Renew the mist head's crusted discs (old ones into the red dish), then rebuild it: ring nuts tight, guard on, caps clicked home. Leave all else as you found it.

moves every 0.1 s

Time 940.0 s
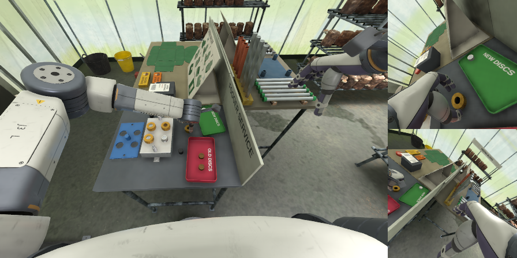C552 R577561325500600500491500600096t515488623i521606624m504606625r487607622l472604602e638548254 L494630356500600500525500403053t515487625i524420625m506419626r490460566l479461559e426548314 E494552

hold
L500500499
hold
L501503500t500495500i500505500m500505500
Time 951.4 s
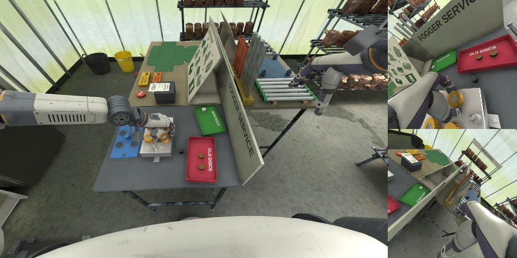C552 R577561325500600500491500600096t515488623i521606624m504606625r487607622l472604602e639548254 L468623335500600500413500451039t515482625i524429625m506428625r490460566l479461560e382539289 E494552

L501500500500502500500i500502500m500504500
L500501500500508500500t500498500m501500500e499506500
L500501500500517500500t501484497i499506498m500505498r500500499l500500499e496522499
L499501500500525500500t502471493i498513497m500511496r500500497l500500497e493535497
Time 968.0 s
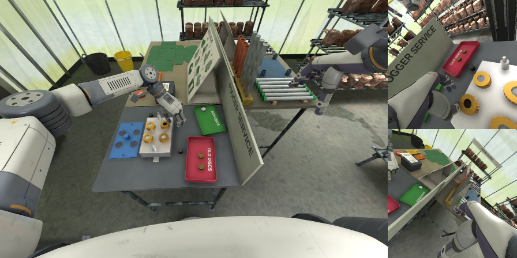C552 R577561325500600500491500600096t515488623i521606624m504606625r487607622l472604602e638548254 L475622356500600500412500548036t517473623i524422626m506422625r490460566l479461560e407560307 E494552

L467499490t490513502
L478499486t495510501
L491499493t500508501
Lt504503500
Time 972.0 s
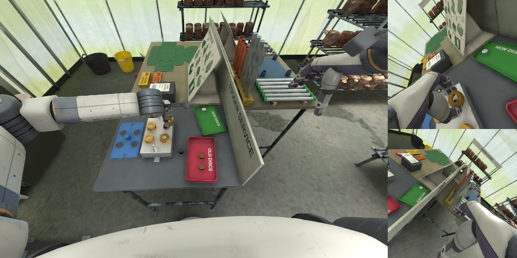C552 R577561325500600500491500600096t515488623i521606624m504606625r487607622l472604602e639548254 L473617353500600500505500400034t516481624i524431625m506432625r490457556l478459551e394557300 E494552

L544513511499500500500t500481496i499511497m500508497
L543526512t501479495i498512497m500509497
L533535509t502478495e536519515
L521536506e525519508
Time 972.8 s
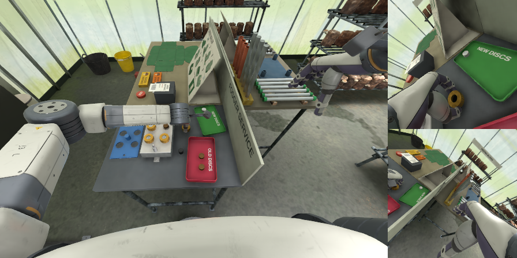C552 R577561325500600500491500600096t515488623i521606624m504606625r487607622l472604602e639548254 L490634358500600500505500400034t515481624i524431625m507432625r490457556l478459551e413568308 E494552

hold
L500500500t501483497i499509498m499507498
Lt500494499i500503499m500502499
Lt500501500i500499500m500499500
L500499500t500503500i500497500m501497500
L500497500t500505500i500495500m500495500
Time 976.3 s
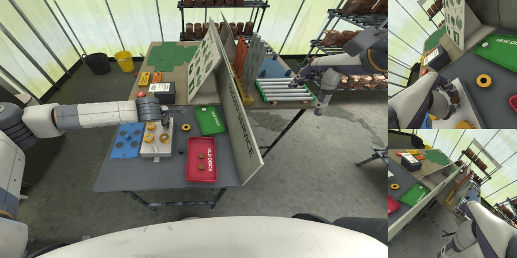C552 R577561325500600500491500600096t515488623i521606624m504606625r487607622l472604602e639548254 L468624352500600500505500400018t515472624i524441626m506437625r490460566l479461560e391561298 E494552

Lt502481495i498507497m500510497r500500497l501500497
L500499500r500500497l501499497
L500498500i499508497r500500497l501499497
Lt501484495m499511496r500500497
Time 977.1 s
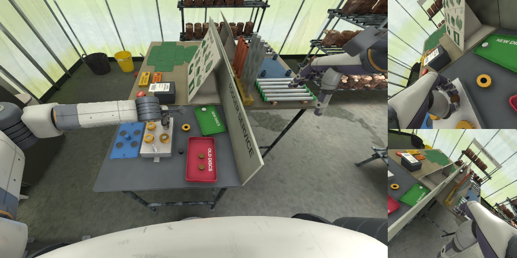C552 R577561325500600500491500600096t515488623i521606624m504606625r487607622l472604602e639548254 L468623352500600499505499400016t515470624i524441625m506437626r490460559l479460553e391561298 E494552

L500494500t502479493i498510497m500513494l500499498
L500493500t502478492i497511496m500513494
L500494499r499499499l500499499
L500497499l500499499
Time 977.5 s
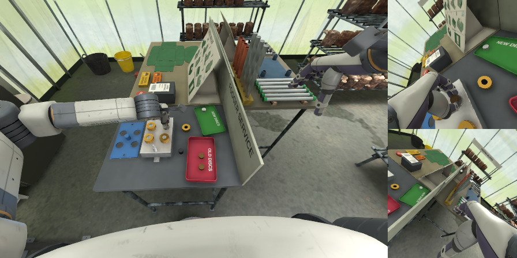C552 R577561325500600500491500600096t515488623i521606624m504606625r487607622l472604602e638548254 L468621352500600500505500400015t515470624i524441625m506438626r490459557l478459552e391560298 E494552

hold
Lr500499499
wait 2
L504494498500501500500t502480493i499510496m500512494r500499499
L510489494500503500500t501481494i499509497m500511495
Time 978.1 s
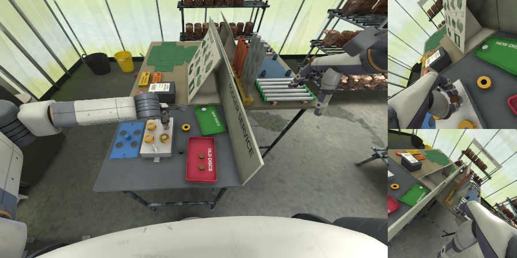C552 R577561325500600500491500600096t515488623i521606624m504606625r487607622l472604602e639548254 L469619352500600500504500400015t515470624i524441625m506438625r490457556l478458551e391559298 E494552

L525490485500510500500t501482494i499508497e508492507
L539496477500517500500t501482495m500510496
L548504471500524500500t501483495
L549511470500527500500i498507498
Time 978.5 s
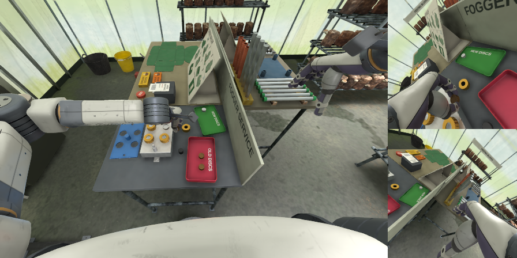C552 R577561325500600500491500600096t515488623i521606624m504606625r487607622l472604602e638548254 L484618342500600500478500402016t515470624i524442625m507438626r490457556l478458551e396558302 E494552

L548517470500528500500t501483495i498506498e522509512
L546521471500527500500e523509512
L541526475500524500500
L533528480500518499500
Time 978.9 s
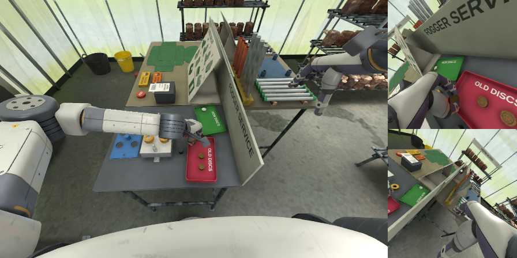C552 R577561325500600500491500600096t515488623i521606624m504606625r487607622l472604602e638548254 L502628331499600500446500416016t515470624i524441625m507438626r490457556l478458551e405562306 E494552

L520525488500511499500
L507517495
L501509499500501500500
hold
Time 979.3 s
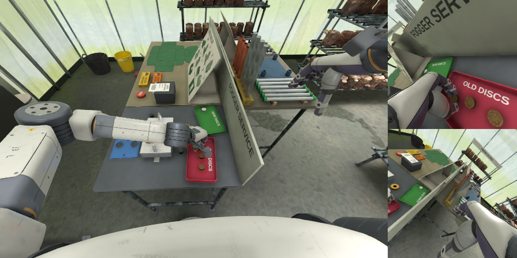C552 R577561325500600500491500600096t515488623i521606624m504606625r487607622l472604602e639548254 L506634329500600500440500420016t515470624i524441625m507438626r490457556l478458551e409568307 E494552

hold
hold
hold
Lt502484495
L500499501
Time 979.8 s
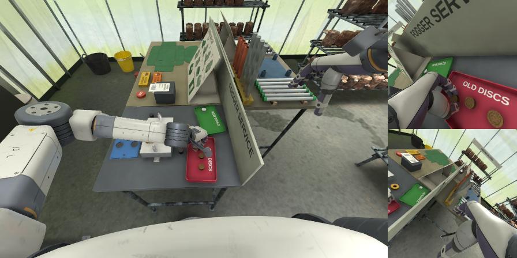C552 R577561325500600500491500600096t515488623i521606624m504606625r487607622l472604602e639548254 L505634329500600500440500420016t515470624i524441625m507438626r490457556l478458551e409568307 E494552

hold
hold
hold
L500501500t501492498i499503499m499505498
Lt499500500i500501500m500501500
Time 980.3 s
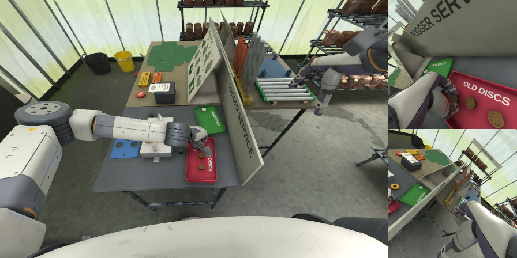C552 R577561325500600500491500600096t515488623i521606624m504606625r487607622l472604602e639548254 L505634329500600500440500420016t515471624i524441625m507438626r490457556l478458551e409568307 E494552

Lt500502500i500498500m500498500
Lt500504500i500496500m501496500
L500498500t500509500i500487500m500489500r500501502l500501501
L500495501i500488500m500490500r500502506l501503503
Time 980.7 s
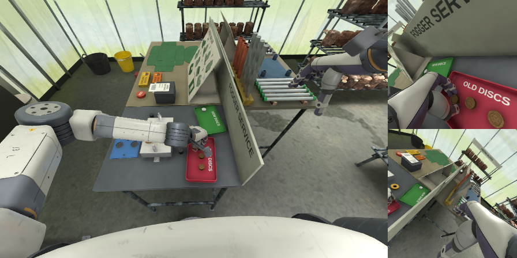C552 R577561325500600500491500600096t515488623i521606624m504606625r487607622l472604602e639548254 L505634329500600500440500420026t515476625i524436625m507433626r490457556l478458551e409568307 E494552

L500489503t500503500i500492500m500494500r500502506l500501504
L501482508i500498500r500503504l500501503
L503477523500501500500m500501500r500500504l500501505e503479505
L506475540500502500500t500499500e508477507
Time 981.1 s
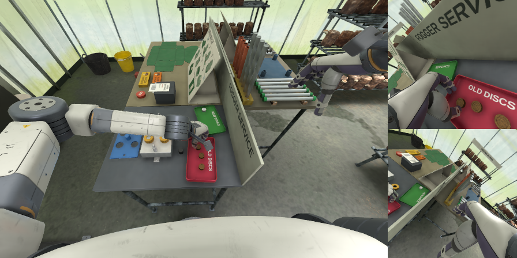C552 R577561325500600500491500600096t515488623i521606624m504606625r487607622l472604602e639548254 L506627333500600500440500420036t515479625i524428625m507427626r490461562l478461556e409563308 E494552

L508480551500502500500r500499503l501500504e513480508
L509488556500502500500r500500502l501500502e517487508
L509494558500503500500e521494508
L509498560e526500508
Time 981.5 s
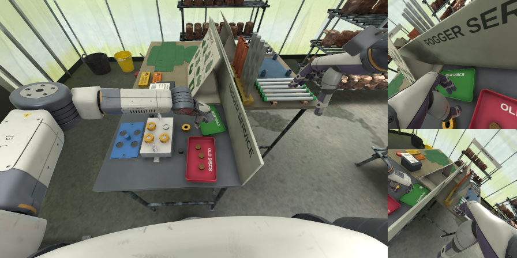C552 R577561325500600500491500600096t515488623i521606624m504606625r487607622l472604602e638548254 L510621355499600500437499422036t515479625i524428625m507428626r490460566l479461559e416557311 E494552

L509502560500502499500e530504508
L509506558501502499500e535508508
L508512557501502500500
L507516552501502500500
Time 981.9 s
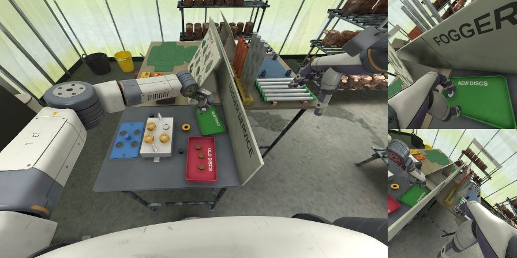C552 R577561325500600500491500600096t515488623i521606624m504606625r487607622l472604602e639548254 L513623379500600499435500424036t515479625i524428625m507428626r490460566l479461560e431560314 E494552

L505519537501502500500
L503519522
L501512508
L500505502
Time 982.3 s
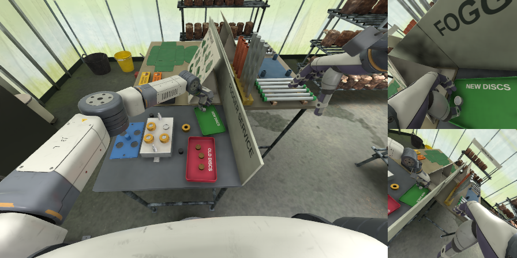C552 R577561325500600500491500600096t515488623i521606624m504606625r487607622l472604602e638548254 L515630390500600500433500426036t515479625i524428625m507428626r490460566l479461560e442566314 E494552

L500501500
hold
hold
hold
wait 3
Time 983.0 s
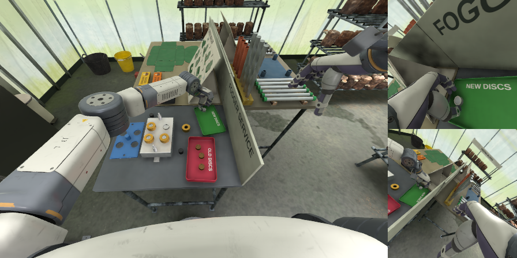C552 R577561325500600500491500600096t515488623i521606624m504606625r487607622l472604602e639548254 L515630390500600500433500425036t515479625i524428625m507428626r490460566l479461560e442567314 E494552

L500504498t500494500i500505500m500506500
L500508497
L500510498t500494500i500506500m500506500
L499509500t500495500i500506500m500506500
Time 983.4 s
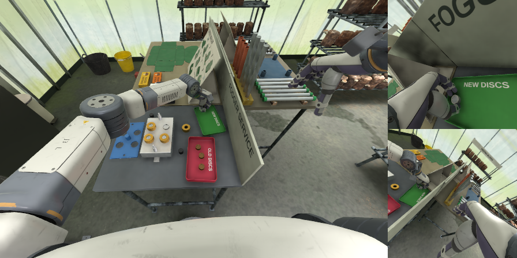C552 R577561325500600500491500600096t515488623i521606624m504606625r487607622l472604602e639548254 L515633389500600500433500425023t515472625i524434626m507435626r490460566l479461560e442568314 E494552

L500505500t500495500i500506500m500506500
L500502500t500495500i500506500m500506500
Lt500500499i500506500m500501499
Lt500497499i500502500m499503499
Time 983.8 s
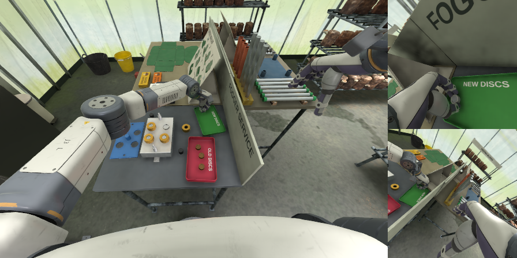C552 R577561325500600500491500600096t515488623i521606624m504606625r487607622l472604602e639548254 L515634389500600500433500425018t515472625i524439626m507437627r490460566l479461560e442569314 E494552

Lt500490498i499503499m499506498l500500499
L500501500t501484496i499504498m499508497r500500497l500500498
Ll501500497
L500500500t501486496i499505498r500500497
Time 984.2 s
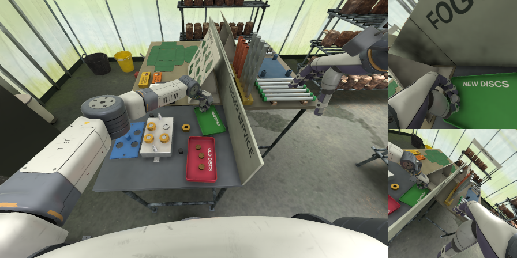C552 R577561325500600500491500600096t515488623i521606624m504606625r487607622l472604602e639548254 L515634389500600500433500425016t515470625i524440626m506438626r490460563l479461557e442569314 E494552

L499494499r500500497l501499497
L495486496500498500500r500500497
L483478487500493500500e468478502
L470474477499487500500r500500497l500500498
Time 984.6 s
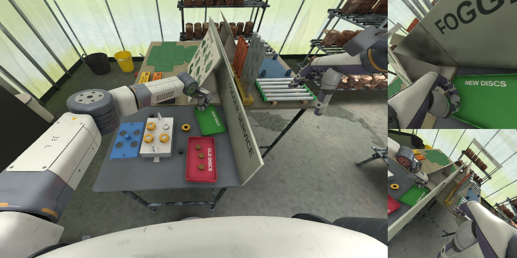C552 R577561325500600500491500600096t515488623i521606624m504606625r487607622l472604602e638548254 L510627385500600500438500421016t516470625i524440625m506438626r490460560l479460555e436565314 E494552

L460475468499481500500t500487496i499506498m500508497l500500498
L457479465500478500500t500485496m500509497r500499497l500500498
L455484464500477500500t500483495i499507497m500509496l500499498
L454487463499476500500m500510496e455485484
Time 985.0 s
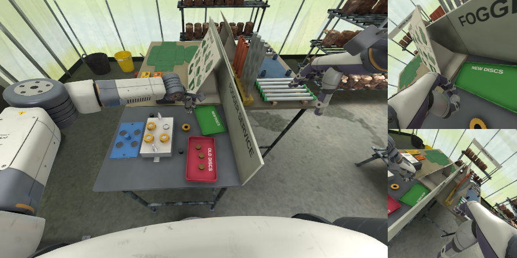C552 R577561325500600500491500600096t515488623i521606624m504606625r487607622l472604602e639548254 L493619372500600501464501407016t515470625i524440625m506438626r490459557l479460552e414555311 E494552

L454490463499476500500r499499499e458487482
L453493462499476500500i498507498l500499499
L454498463499478500500
L457504466499481501500r500498499
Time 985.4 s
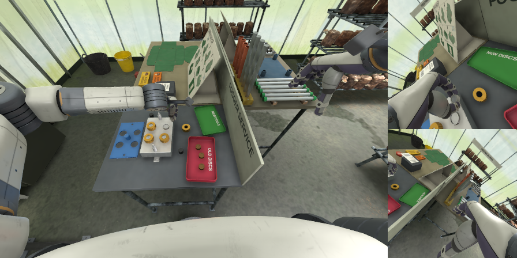C552 R577561325500600500491500600096t515488623i521606624m504606625r487607622l472604602e639548254 L474617357501600501495501400016t515470625i524440625m506438626r490458556l478459551e398552303 E494552

L470510476499487501500
L483514486499492501500
L494510495
L498505498t500487497i499505499m500507497
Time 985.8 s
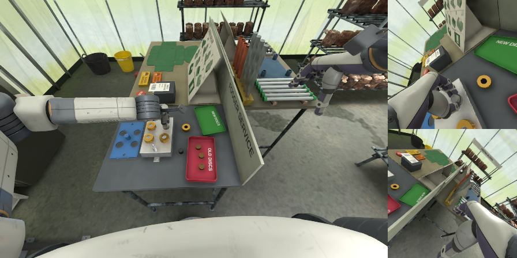C552 R577561325500600500491500600096t515488623i521606624m504606625r487607622l472604602e638548254 L468621352500600500505500400016t515470625i524440625m506438626r490457556l478459551e392554299 E494552

hold
L500500500
Li499505498
hold
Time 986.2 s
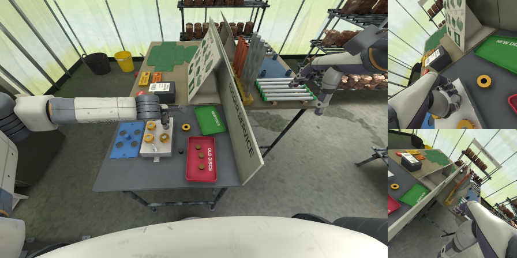C552 R577561325500600500491500600096t515488623i521606624m504606625r487607622l472604602e639548254 L468621352500600500505500400016t515470625i524440626m507438626r490457556l478459551e392554299 E494552

L500501501
L500502501
L500503501e501497501
L500503500500504500500
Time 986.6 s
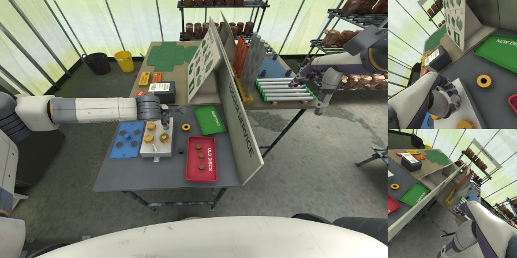C552 R577561325500600500491500600096t515488623i521606624m504606625r487607622l472604602e639548254 L468622352500600500505500400016t515470625i524440625m507438626r490457556l478459551e392555299 E494552

L500503500500512500500
L500504500500518500500
L500503500500521499500
L500502500500521499500t501486496m499508497
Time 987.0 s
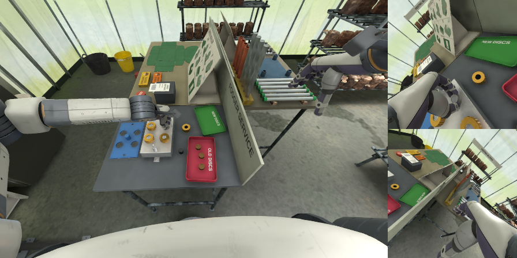C552 R577561325500600500491500600096t515488623i521606624m504606625r487607622l472604602e639548254 L468623352500600500480500402016t515470625i524440625m507438626r490457556l478459551e389554297 E494552

L500502500500521500500t501485495
L500502500500516500500t502483495i499506498m500508497
Lt501482494i499507498m500509497
Le500497500
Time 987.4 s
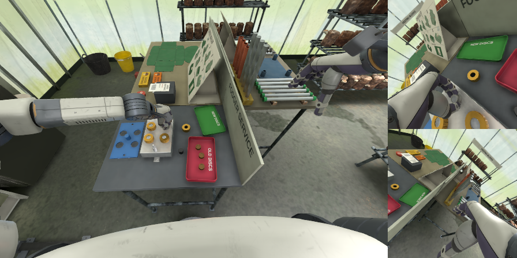C552 R577561325500600500491500600096t515488623i521606624m504606625r487607622l472604602e639548254 L468623352500600500463500407016t515470625i524440625m506439625r490457556l478459551e386553294 E494552

hold
L500501500500500500500
Lt500486496i499505498m500507497
L500502500t500495499i500502499m500502499
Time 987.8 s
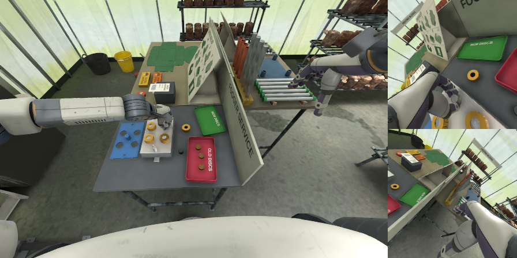C552 R577561325500600500491500600096t515488623i521606624m504606625r487607622l472604602e639548254 L468623352500600501462501407016t515470625i524440625m506438626r490457556l478459551e386552294 E494552

L501503501499500500500t500501500i500499500m500499500
L501502500t500503500i500497500m500497500
L500501500t500504499i500494500m500494500
L500500500t500515499i500482500m500481500r500502503l500500503
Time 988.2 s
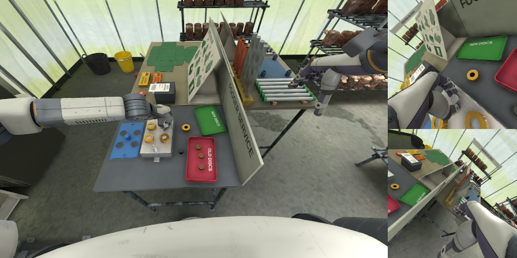C552 R577561325500600500491500600096t515488623i521606624m504606625r487607622l472604602e639548254 L468624352500600500462500407025t515475624i524436625m506434625r490457556l478459551e386552294 E494552

L500497501t500516499i500481500m500478500l500501503
L503492501500498500500t500511500i500486500m500487500r500502507l501502506
L509490502500495500500t500503500m500497500r500500504l500501503
L524496506500485500500i500499500r500500503
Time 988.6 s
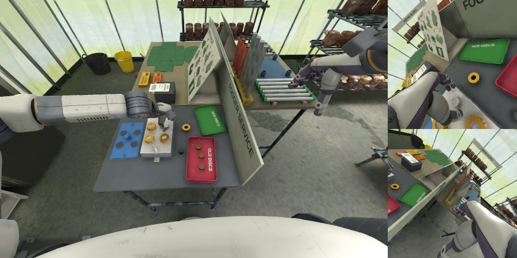C552 R577561325500600500491500600096t515488623i521606624m504606625r487607622l472604602e639548254 L469621352500600500465500406055t515488624i524419625m506418625r490459562l478460556e387552295 E494552

L538504510500475500500r500500502l500500502
L547513512500466500500e560515538
L545518511500463501500r500500502e568517535
L533519508501469501500r500500502l500500502e557518524
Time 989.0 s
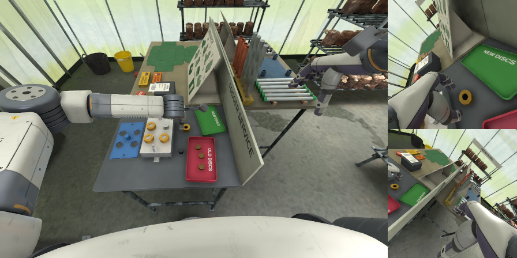C552 R577561325500600500491500600096t515488623i521606624m504606625r487607622l472604602e638548254 L488626357500600499512499401053t515487624i524419625m506419625r490459564l478460558e409557308 E494552

L518516504501479500500e536515512
L506509502501489500500r500501501l501500501e518508505
L501504500l501501501
L500500500500500500500
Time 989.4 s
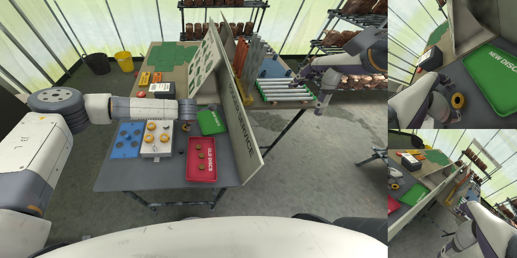C552 R577561325500600500491500600096t515488623i521606624m504606625r487607622l472604602e639548254 L491629358500600500526500404053t515487624i524419625m506419625r490460566l479461560e419561312 E494552

L500500500
hold
L501503500t500495500i500505500m500505500
L501507499
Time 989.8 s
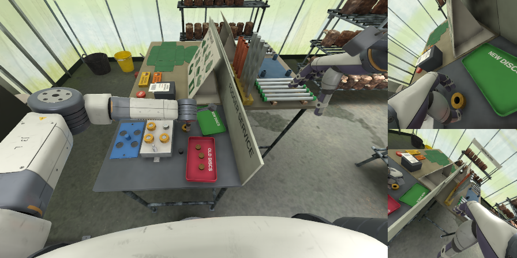C552 R577561325500600500491500600096t515488623i521606624m504606625r487607622l472604602e639548254 L491630358500600500526500403052t515486624i524420625m506420625r490460566l479461560e419561312 E494552

L501511499t500495500i500505500m500505500
L501511500t500496500i500505500m500505500
L500509500t500496500i500505500m500505500
L500505500i500505500m500505500
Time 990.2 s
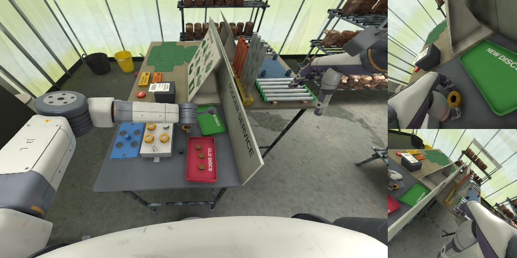C552 R577561325500600500491500600096t515488623i521606624m504606625r487607622l472604602e639548254 L491634357500600500526500403038t515480624i524428625m506427625r490460566l479461560e420564311 E494552

Lt500496500i500505500m501500500
Lt500501500i500504500m500499500
Lt500499500i499500500m500501500
Lt500491499i499503499m500505499r500500499l500499499
Lt501483497i499507499m500509498r500500497l501500497
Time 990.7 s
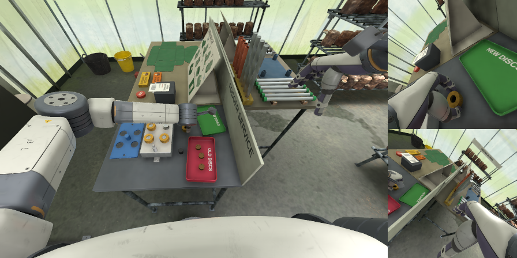C552 R577561325500600500491500600096t515488623i521606624m504606625r487607622l472604602e639548254 L491634357500600500526500403036t515480624i524430625m506428625r490460566l479461560e420564311 E494552

Li499507499
L499497500t501484496i499508498m499509497r500500497l501500497
L498491500500498500500t501484496i499509498r500500497l501500497
L492480498500493500500t501483496
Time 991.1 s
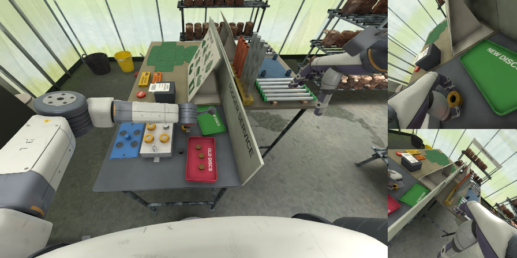C552 R577561325500600500491500600096t515488623i521606624m504606625r487607622l472604602e639548254 L491633357500600500527500404034t515478624i524431625m506428625r490460562l479461556e419564311 E494552

L482469496500486500500m500509498r500500497l500500498e490484499
L471464493500478500500t501481496i499509498m500510498r500500497l500500498e487481498
L463465491500470500500t501479495i499510497m500511497l500500498e487484497
L460473491499467500500t501478494i499511497r500499498l500499498e487491496
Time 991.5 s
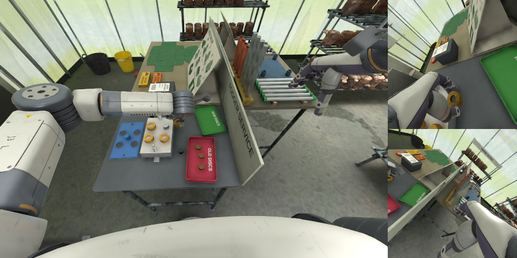C552 R577561325500600500491500600096t515488623i521606624m504606625r487607622l472604602e639548254 L480620355500600500553500415034t515478624i524431625m506429626r491460559l479461553e414557311 E494552

L461483492499469500500e486494495
L470496493500477501500m500511496e491492497
L482507496500486501500r499499499l500499499e496492499
L494510498
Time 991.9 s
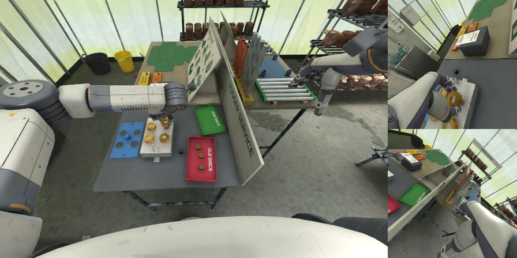C552 R577561325500600500491500600096t515488623i521606624m504606625r487607622l472604602e639548254 L468617352500600500578500437033t515478624i524431625m506429625r490459557l479460552e411554309 E494552

L499506500499498500500
Lt502478494r500498499l500499499
hold
hold
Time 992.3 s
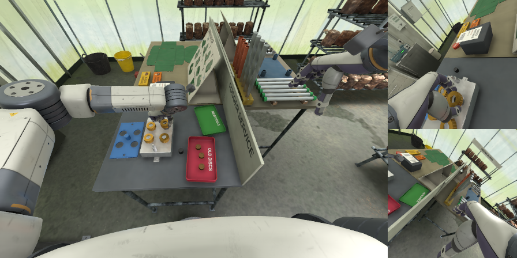C552 R577561325500600500491500600096t515488623i521606624m504606625r487607622l472604602e639548254 L468618352500600500579500439033t515478624i524431625m506429625r490457556l478458551e411555309 E494552

L500500501
hold
L500502501
L500504500
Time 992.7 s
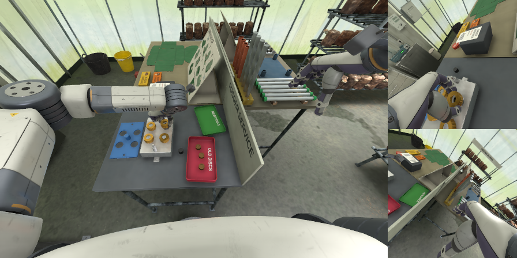C552 R577561325500600500491500600096t515488623i521606624m504606625r487607622l472604602e638548254 L468619352500600500579500439033t515478624i524431625m506429625r490457556l478458551e411555309 E494552

L500506500
L500506500
L500506500
L500505500
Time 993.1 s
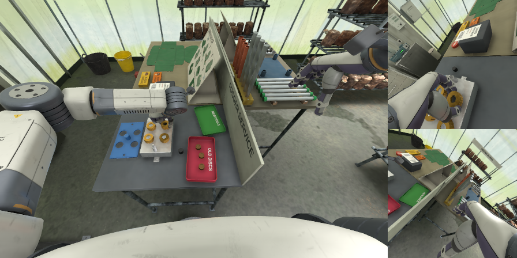C552 R577561325500600500491500600096t515488623i521606624m504606625r487607622l472604602e639548254 L468622353500600500579500439033t515478624i524432625m506429625r490457556l478458551e411556309 E494552

hold
hold
L500502500500508500500
L500502500500518500500
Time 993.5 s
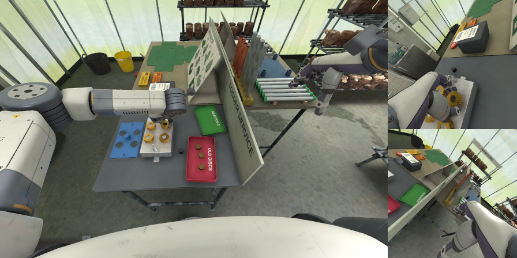C552 R577561325500600500491500600096t515488623i521606624m504606625r487607622l472604602e638548254 L468622353500600500574500433033t515478624i524432625m506429625r490457556l478458551e410556309 E494552

L500501499500533500500e475489489
L501501498500546500500
L501501498500555500500e458486477
L500502498500559500500
